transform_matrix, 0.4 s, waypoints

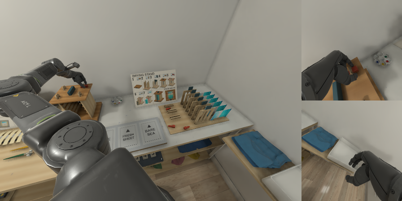R 415 -309 266, 0 0 -100, 83 -56 0, 34, tips 14 22 125, 23 71 125, 6 71 126, -10 40 66, -21 39 60. L 140 865 259, 14 -11 -98, -57 -82 2, 14, tips 16 -26 124, 15 -66 125, 6 -44 65, -10 -42 57, -22 -41 52. Base. Head 46 42. Camera 47 62 675, 52 53 -67, 72 -70 0
right matrix: 0.557 0.830 0.003 0.415 0.830 -0.557 0.002 -0.309 0.004 0.002 -1.000 0.266; gripper: 0.034; thumb: 0.014 0.022 0.125; index: 0.023 0.071 0.125; middle: 0.006 0.071 0.126; ring: -0.010 0.040 0.066; little: -0.021 0.039 0.060
left matrix: 0.810 -0.570 0.137 0.140 -0.558 -0.822 -0.114 0.865 0.178 0.016 -0.984 0.259; gripper: 0.014; thumb: 0.016 -0.026 0.124; index: 0.015 -0.066 0.125; middle: 0.006 -0.044 0.065; ring: -0.010 -0.042 0.057; little: -0.022 -0.041 0.052
base: 0.000 0.000 0.000
head: 0.798 0.728

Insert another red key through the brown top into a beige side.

right thumb: 0.015 0.022 0.125; middle: 0.006 0.072 0.126; ring: -0.010 0.040 0.065
left matrix: 0.810 -0.570 0.137 0.140 -0.558 -0.822 -0.115 0.864 0.177 0.017 -0.984 0.294; index: 0.015 -0.067 0.125; middle: 0.006 -0.044 0.070; ring: -0.010 -0.042 0.062; little: -0.022 -0.040 0.056
head: 0.795 0.728
